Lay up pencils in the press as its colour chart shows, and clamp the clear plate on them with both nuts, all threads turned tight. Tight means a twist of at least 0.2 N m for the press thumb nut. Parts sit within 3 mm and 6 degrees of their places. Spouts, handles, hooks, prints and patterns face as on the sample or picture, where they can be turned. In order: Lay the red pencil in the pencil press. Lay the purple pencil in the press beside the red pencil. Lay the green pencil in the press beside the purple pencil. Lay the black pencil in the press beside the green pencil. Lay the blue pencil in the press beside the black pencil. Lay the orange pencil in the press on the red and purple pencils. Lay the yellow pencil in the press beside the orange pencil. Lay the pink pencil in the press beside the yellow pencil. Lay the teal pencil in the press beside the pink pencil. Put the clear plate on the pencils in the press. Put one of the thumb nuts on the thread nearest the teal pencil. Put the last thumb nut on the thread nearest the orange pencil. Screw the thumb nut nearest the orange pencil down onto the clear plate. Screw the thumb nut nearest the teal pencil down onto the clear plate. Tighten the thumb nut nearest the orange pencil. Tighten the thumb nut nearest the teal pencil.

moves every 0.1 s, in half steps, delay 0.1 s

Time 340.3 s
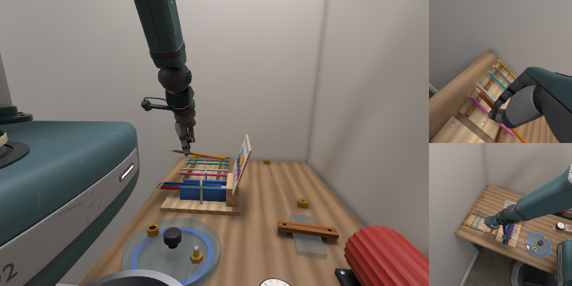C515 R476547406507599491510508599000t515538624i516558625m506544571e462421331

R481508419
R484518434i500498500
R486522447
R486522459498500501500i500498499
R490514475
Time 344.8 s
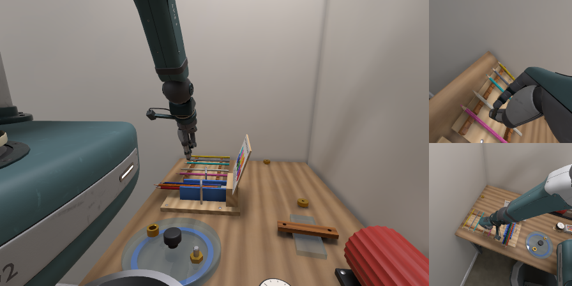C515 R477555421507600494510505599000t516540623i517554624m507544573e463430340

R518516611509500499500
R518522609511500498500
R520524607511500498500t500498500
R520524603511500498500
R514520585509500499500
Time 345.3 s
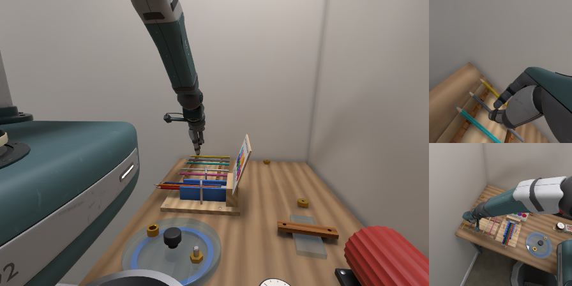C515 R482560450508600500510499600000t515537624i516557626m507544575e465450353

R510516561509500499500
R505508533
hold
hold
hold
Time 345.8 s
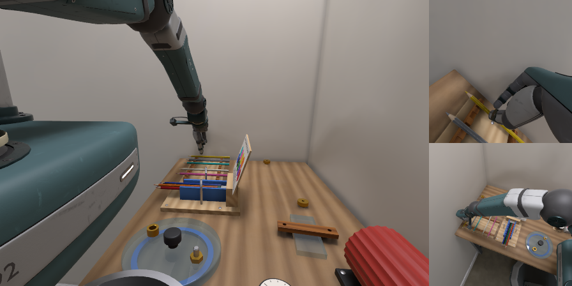C515 R484563461508600504510495599000t515537624i516557626m507544575e466464357

R501514502
R501528504
R501530504
R501520502
R499510498
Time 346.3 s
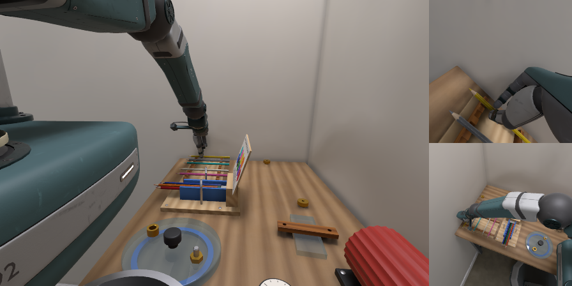C515 R484568462508600505510495599000t515536624i516557626m507544575e466467358

hold
hold
Rt500500501
Rt500501500i500498499m500500499
Rt501502499i501497499m500500498
Rt501503499i501496499m500500497
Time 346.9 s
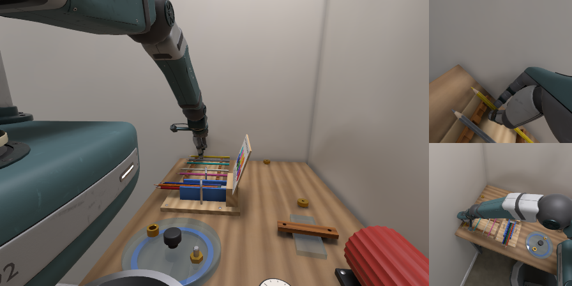C515 R484569462508600505510494599000t515536625i516557626m507544575e466468359

Rm500500497
hold
hold
R500490500t500503499m500500499
R502480499
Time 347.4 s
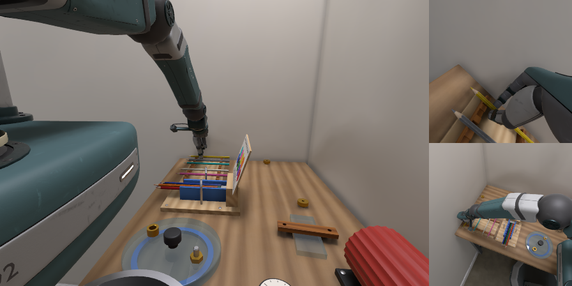C515 R484569462508600505510494599000t515536624i516556625m507544571e466468359

R502472499
R500468500
R499456498
R498448489
R495454465496500501500
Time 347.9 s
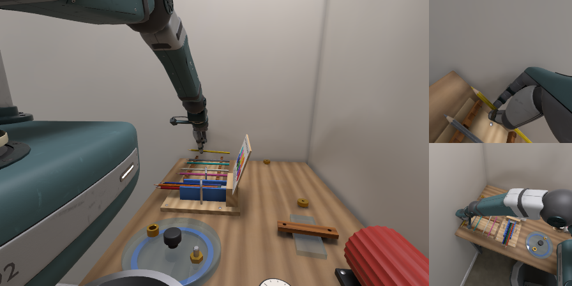C515 R484561462508600505510494599000t515536624i516556625m507544570e466463357

R492466438491500501500
R488474416488500501500
R486480401487500502500
R485484394487500502500
R485484394487500502500
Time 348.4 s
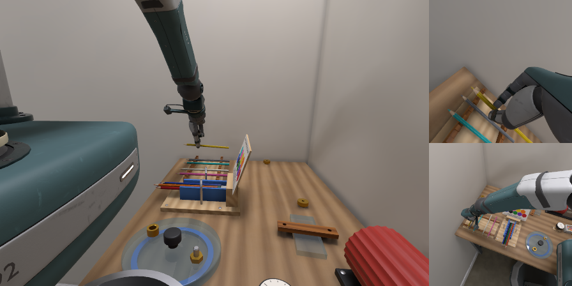C515 R481552445507600498510501600000t515536624i516556625m507544570e465444349

R484484392485500503500
R484484392485500503500
R485486394487500502500
R484486395485500503500
R484490395481500504500
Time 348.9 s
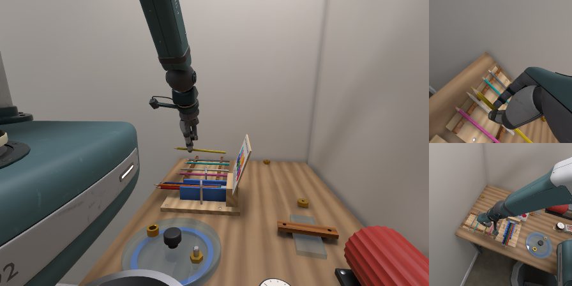C515 R477548416506599488509512599000t515536624i516556625m507544570e463426337

R483494398476500504500
R482504410477502506500
R482514428482502505500
R483524444486500505500
R484526455489500502500
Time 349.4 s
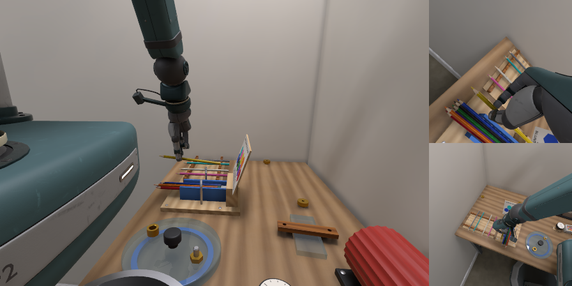C515 R473548391502596471509528595000t515536624i516556625m507544570e461418327

R489518473
hold
hold
hold
R500516500
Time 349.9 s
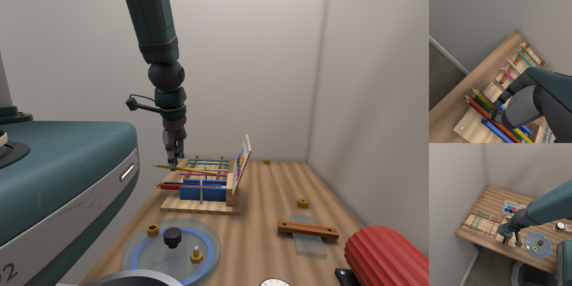C515 R470551385501594467509533594000t515536624i516556625m507544570e461418328

R502534499
R503540501
R501536502
R500528500
R499518498
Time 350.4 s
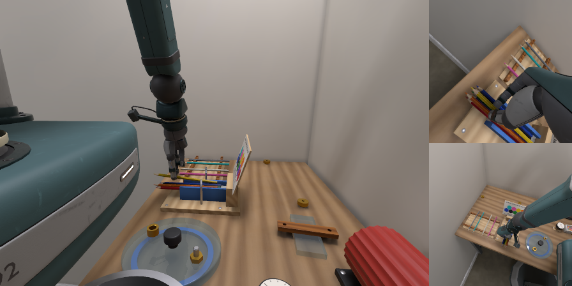C515 R471559385501594467509533594000t515536624i516556625m507544570e462423333

R500510500
hold
hold
hold
Rt500501500i500499500
Rt501500500i500499500
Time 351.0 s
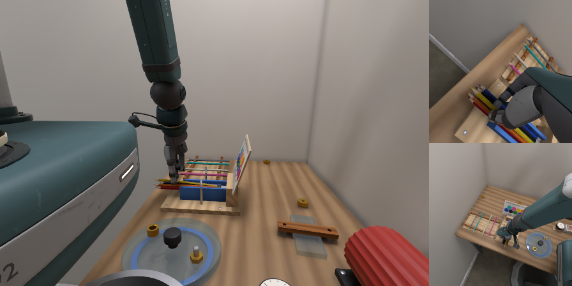C515 R471562385501594467509533594000t515536624i516556625m507544570e463424335

Rt500498500i500502500
Rt500497500i500503500
Rt500498500
Rt500499500
R500494500
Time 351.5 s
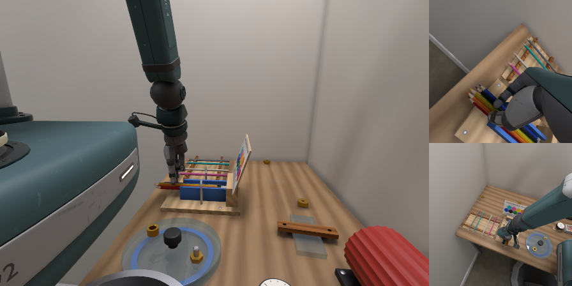C515 R471562385501594467509533594003t515533624i516559626m507544570e463424335

R501486502
R502478506503500501500m500500501
R501472512508500497500i499501500m500500502
R501468516511500498500
R504466519515500497500m500500502
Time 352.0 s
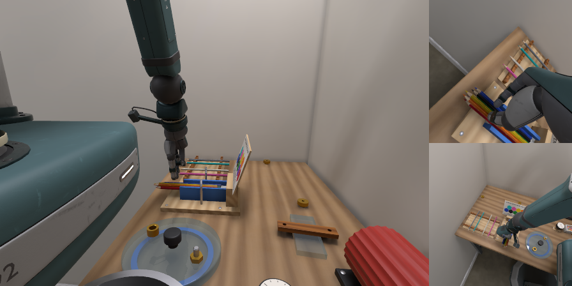C515 R471557387502595469509530595003t515533624i516560626m507544571e462422332

R504474517512500497500
Rm500500502
R501498502
hold
hold
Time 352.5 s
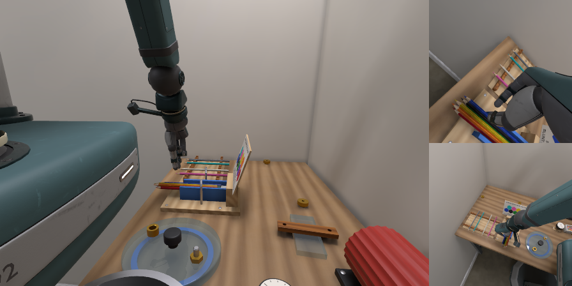C515 R472552390503597477509523597003t515533624i515560626m507544574e461419329

R506504523502500499500t500502499i500497499
R511508548506500498500t501508498i502491497m500500498
R519514570508500497500t500503499i500496499m499500500
R523518579511500498500t501509497i502492497m500500498
R522528575514500495500t501514495i502487495m500500497
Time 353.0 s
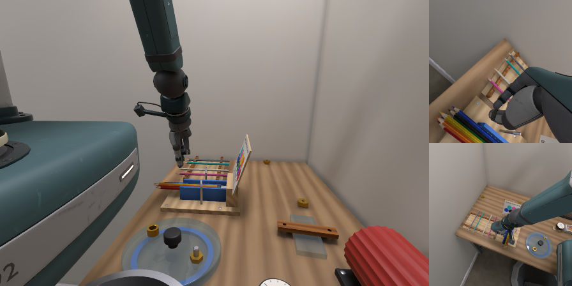C515 R474554399504598480510520598000t516538623i517554624m506544573e463423333

R522536565517498496500t502515494i503485493
R519536550514500495500t501510496i502490496m500500497
R513530533512500497500t499492502i498508502m500500503
R506516515t500495501i498505501m500500503
R503504505t500497501m500500501
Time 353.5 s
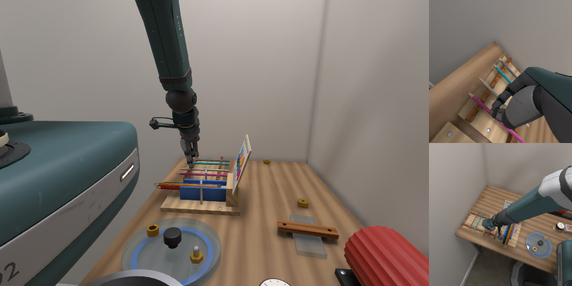C515 R479562415507599491510509599000t516541622i518552623m506544570e465434343

Rt501505499i501495499m500500497
Rt501513496i502488496
R499504498t502518493i503484493m500500497
R498516497t501511495i502490495m500500497
R499528496t500502499i499498499m500500497
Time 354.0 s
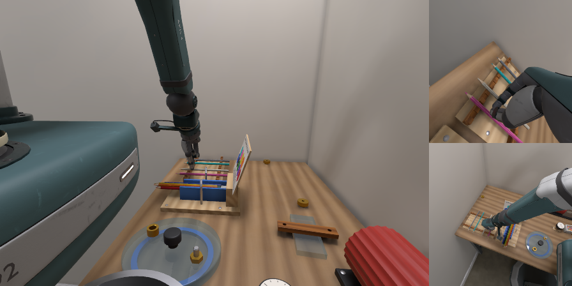C515 R479563416508599492510507599000t516542622i518552623m507544570e466435344

R501528497t499494501i497505501m500500497
R502520499m500500497
Rt500499501i500502501m500500499
Ri500498500m500500501
R499502498t501503499i501496499m500500503
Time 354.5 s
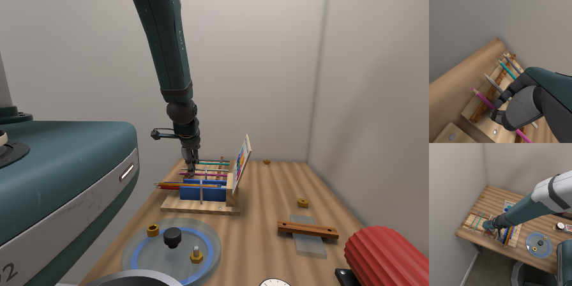C515 R479569415508599492510507599000t515538623i516557624m507544565e466438346

Rt501504499i501494498
Rt501505498i501493498
Rt501506498m500500499
Rt501507498i501492497m500500497
Rt501504499i501494498
Rt500503500i500496499m500500497
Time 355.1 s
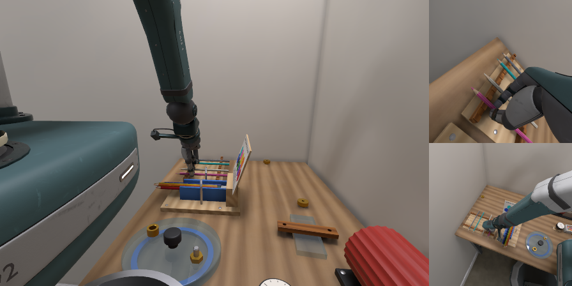C515 R479569415508599492510507599000t515539623i517556625m507544567e466438346

Rt500502500i500497499m500501499
Rt500501500i500497499
R500500500i500498500m500500502
R500492500t501500500m500499503
R499482498
R499472498t500501500m500500502
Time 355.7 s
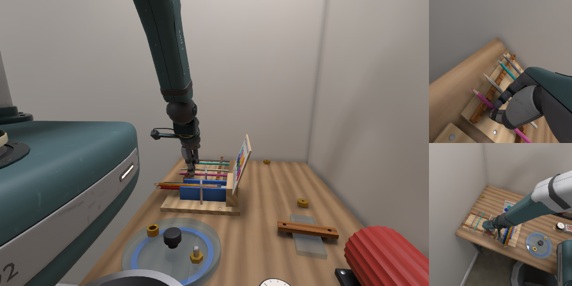C515 R479568415508599492510507599000t515538624i516556625m507544566e466438346

R498462497496500501500m500500502
R497446495491500501500t500501500
R495434493488500503500t500502501i500497501m499500506
R493436483488500503500t500502501
R491446470486500505500t500503501i501496500
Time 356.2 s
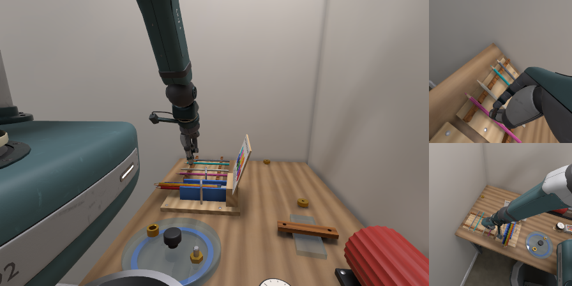C515 R478556414507599487509512599000t515539624i516554626m507544570e464430340

R486462444483500504500t500501500i501496499
R484478434483500504500t500504499i501495499m500500499
R490490456m500500498
Rm500500497
hold
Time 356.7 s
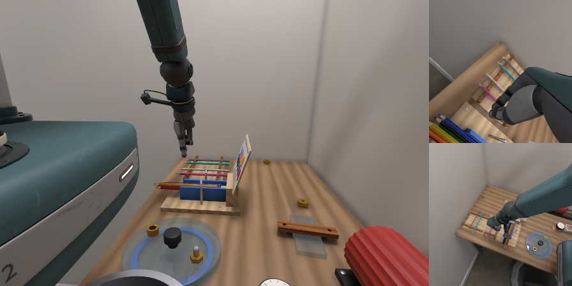C515 R475547402504597476509524597000t515540625i517551626m506544573e462421331

R500500500
R503510508504500499500t500502499i500498499
R507530524511500498500t500498499i499502500m500500501
R512550543515500497500t500494500i499509501m500500503
R516560552518500495500t500493500i499509500
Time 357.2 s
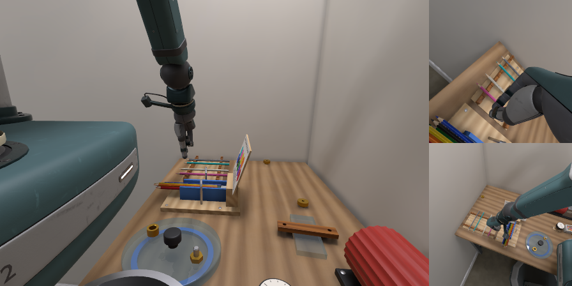C515 R476550404504598479509521597000t515540624i517552626m506544571e463423334

R514558546518500495500t500495500i499506499
R512544535517500496500
R507526524i500501500
R502512511
hold
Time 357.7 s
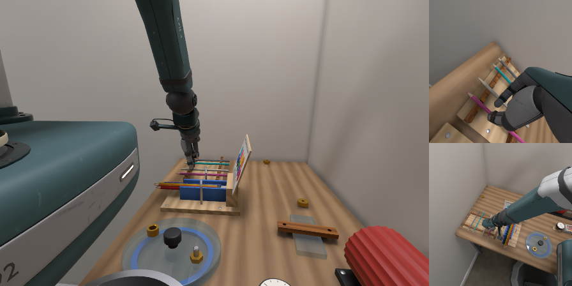C515 R479563415508599491510508599003t515533624i516560625m506544574e465434343

R501500497502500499500
hold
hold
R500502500
R499514498
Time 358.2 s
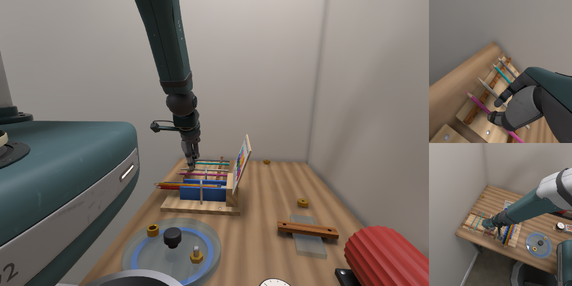C515 R479563416508599492510507599003t515533624i516560625m506544574e466435343

R499526498500498500500
R499528498
R499522498
R501512497500500500500
hold
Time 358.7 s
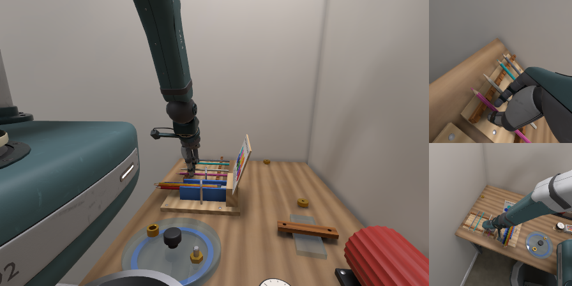C515 R479568415508599492509507599003t515533624i516560625m506544574e466438346

R500500500
hold
Rt500505500i500496500
hold
Ri500495500
Rt500501500i500497500
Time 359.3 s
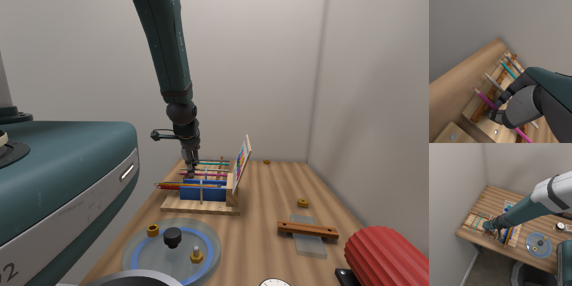C515 R479569415508599492509507599000t515537624i516558626m506544574e466439346

Rt500502499i500497499m500500499
Rm500500498
Rt500504499i500497499m500500497
hold
hold
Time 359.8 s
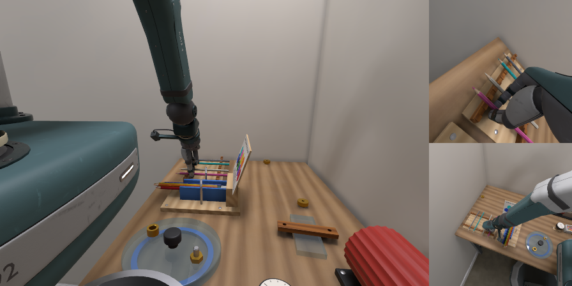C515 R479569415508599492509507599000t515537624i516556626m506544572e466439346

R500490500
R500478500
R499468498498500501500
R498462497496500501500
R497448495492500503500
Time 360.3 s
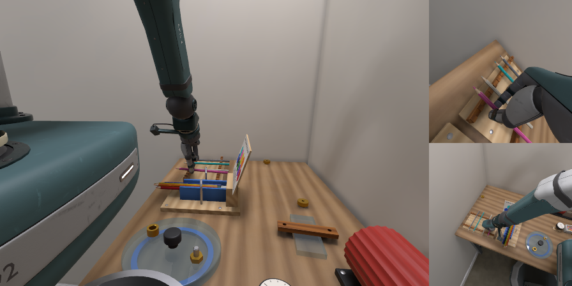C515 R479564415508599491509508599000t515537624i516556626m506544571e466436344

R496436491488502503500
R493436483488502503500
R490446471486500505500
R486462444483500504500
R482476420481500504500
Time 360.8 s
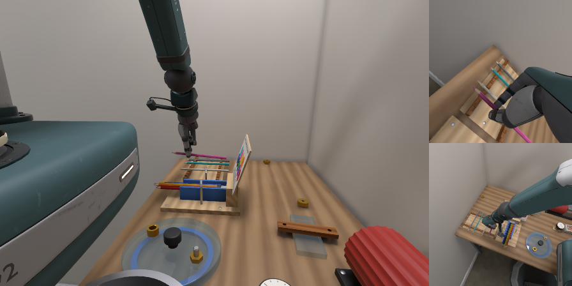C515 R477549410505598481509518598000t515537624i516556626m506544571e464426336

R478490411482500505500
R477502417483502504500
R479518434488502503500
R482528452492500503500
R488522475
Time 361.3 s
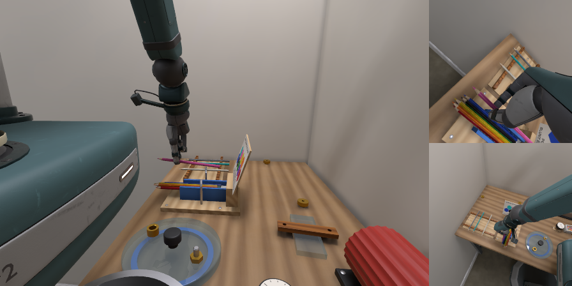C515 R471550389501595468509531595000t515537624i516556626m506544571e461418328

hold
R500500500
hold
R500502500
R500516500
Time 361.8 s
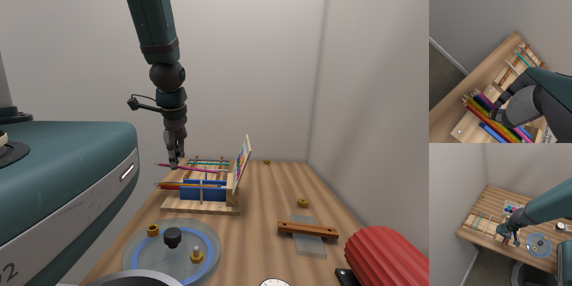C515 R470551387501595467509532594000t515537624i516556626m506544571e461419329

R502532499
R503538498500498500500
R503536501
R502528499
R500520500
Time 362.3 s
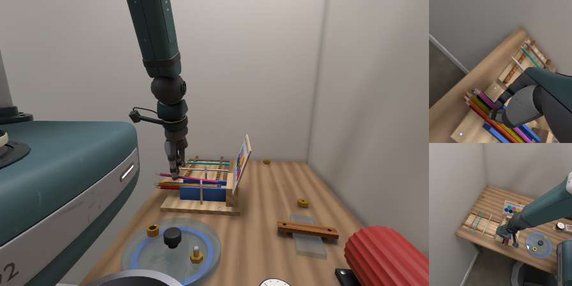C515 R471560387502594467508533594000t515537624i516556626m506544571e462423333

hold
hold
hold
Rt501502499
Rt500501500i500499500
Rt500499500i500501500
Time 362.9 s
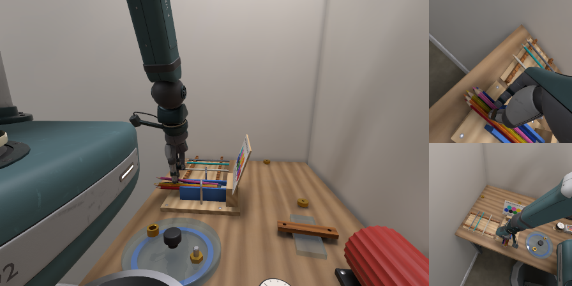C515 R471561387502594467508532594000t515537624i516556626m506544571e463425335

Rt500497500i500503500
Rt500496500i500504500
Rt500497500
Rt500499500m500500501
hold
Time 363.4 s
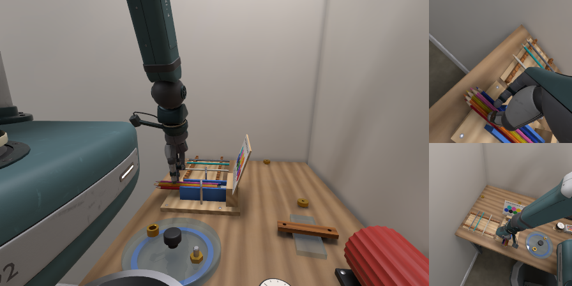C515 R471561387502594467508532594004t515533624i516560626m506544571e463425335

hold
R500492500
R501482504
R502472511504500499500
R503468515509500499500m500500501
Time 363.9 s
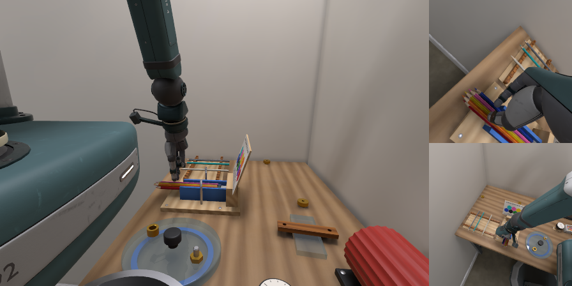C515 R471559388502595468508532594004t515533624i516560626m506544572e462424334

R504468519513500498500m500500502
R505470521513500498500
R502480513509500499500
R501492504
hold
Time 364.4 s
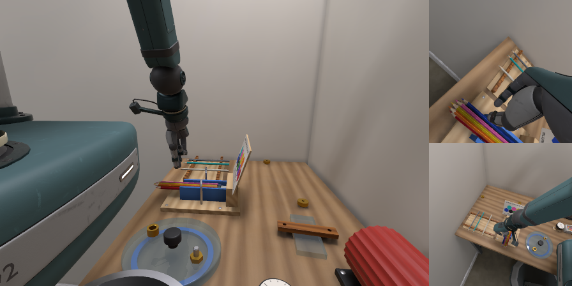C515 R472552392503597476509523597004t515533624i516561626m506544574e462420330

hold
R507504532503500501500
R515506568504500499500
R518510594506500498500
R519512606509500499500
R520514610511500498500
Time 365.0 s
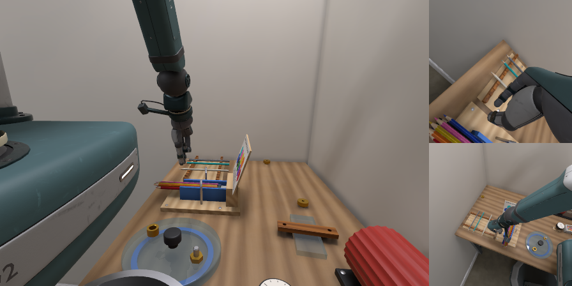C515 R474553404504598479509521597004t515533624i516561626m506544574e463425335

R521518609511500498500
R522528606513500498500
R523532601515500497500
R518530582512500497500
R515522560509500499500
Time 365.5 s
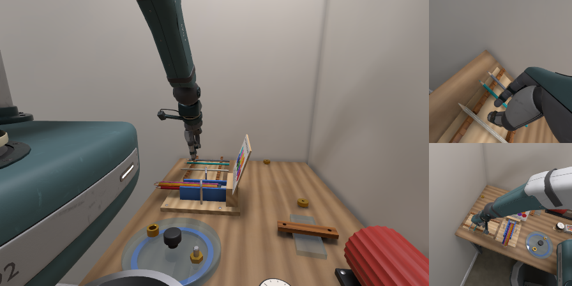C515 R480560433506599488509511599004t515533624i516561626m506544574e465442348

R507512532506500498500
R502504511
hold
hold
R500516500
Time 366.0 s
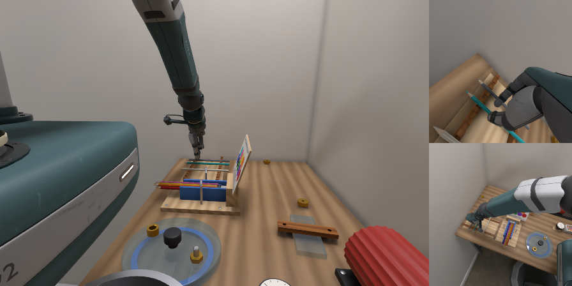C515 R482563441507599492509507599004t515533624i516561626m506544574e466449352

R501530502
R501530502
R500520500
R499510498
hold
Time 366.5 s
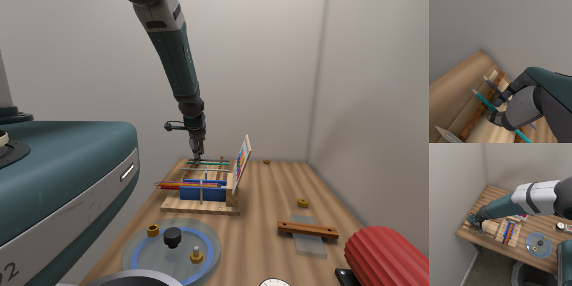C515 R482568442507599492509507599004t515533624i516561626m506544574e466453354

hold
R500500500t500505500i500493500
hold
Rt500505500i501492499
Rt500501500i501496499
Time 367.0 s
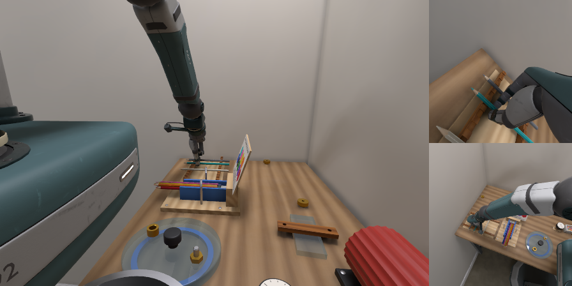C515 R482569442507599492509507599000t515536625i516556627m506544574e466453354

Rt500503499i501495499m500499499
Ri500496499m500499498
hold
Rm500500498
hold
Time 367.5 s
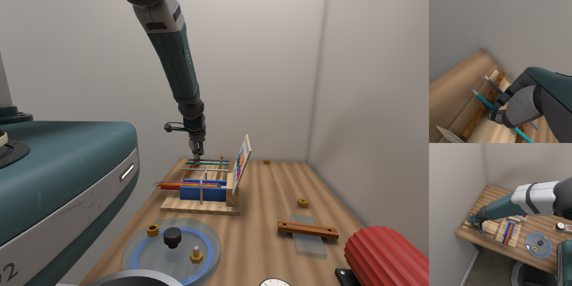C515 R482569442507599492509507599000t515536625i516554626m506543572e466453354

R500498500
R500490500
R500480500
R499474498
R499468498
R499458498
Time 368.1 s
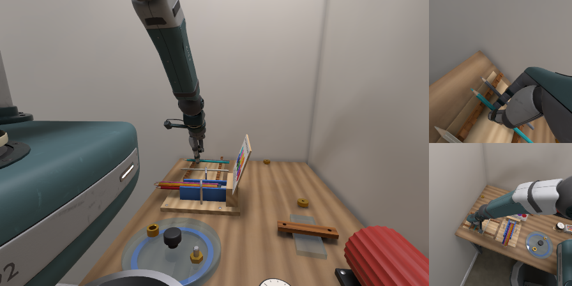C515 R482565442507599492509507599000t515536625i516554626m506543571e466451353

R499448491
R495452467496500501500
R490460444493500500500
R487468421489500502500
R484472406487500502500
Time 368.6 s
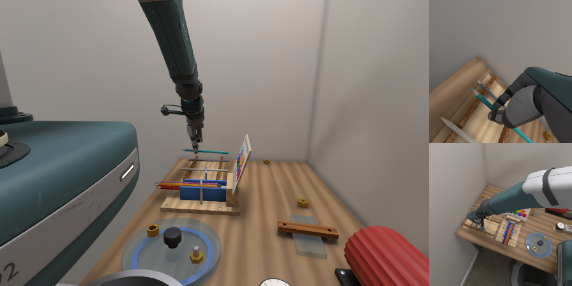C515 R481554435506599490509509599000t515536625i516554626m506543571e465440347

R483474398487500502500
R482476396487502502500
R482480396485502503500
R483484398483500504500
R482496406481500504500
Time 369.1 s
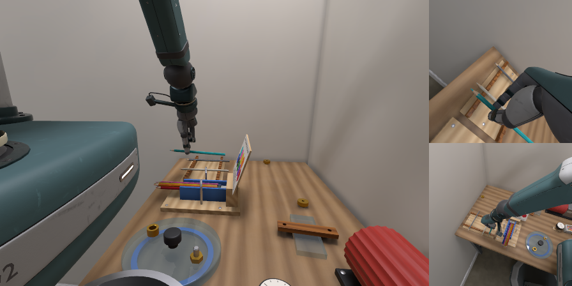C515 R476547409504598480510520598000t515536625i516554626m506543571e463424334

R481508419482500505500
R481522440486502505500
R483528461492502503500
R489520481
R495508493
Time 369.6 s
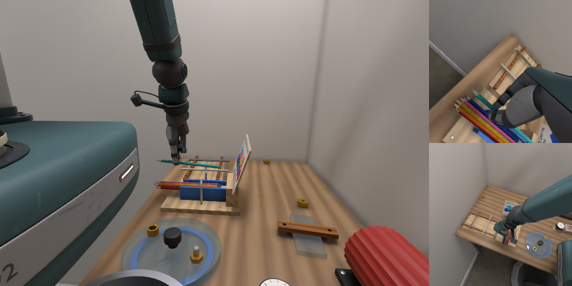C515 R471550390501595468510532594000t515536625i516554626m506543571e461419329

hold
hold
R501518502
R503534501500502500500
R503540501
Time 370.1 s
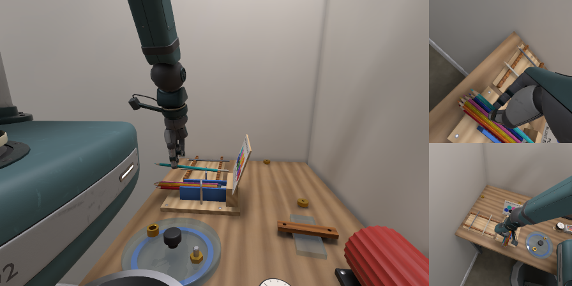C515 R471552389501595468509532594000t515536625i516554626m506543571e461420330

R503536501500502500500
R501528502
R500520500
R500510500
hold
